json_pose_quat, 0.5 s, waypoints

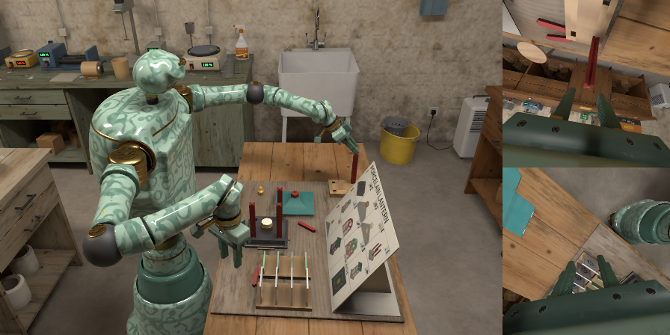R 374 -387 1064, 0 0 -100, -81 59 0, 40. L 730 310 1020, 66 5 -75, -7 100 0, 40. Base. Camera 581 -1159 1839, -15 83 -53, 99 15 -4
{"right": {"position": [0.374, -0.387, 1.064], "rotation": [0.002, 0.453, -0.891, 0.000], "gripper": 0.040}, "left": {"position": [0.730, 0.310, 1.020], "rotation": [0.355, -0.030, 0.934, 0.014], "gripper": 0.040}, "base": [0.000, 0.000, 0.000]}

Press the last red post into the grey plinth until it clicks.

{"left": {"position": [0.742, 0.312, 0.975], "gripper": 0.027}}
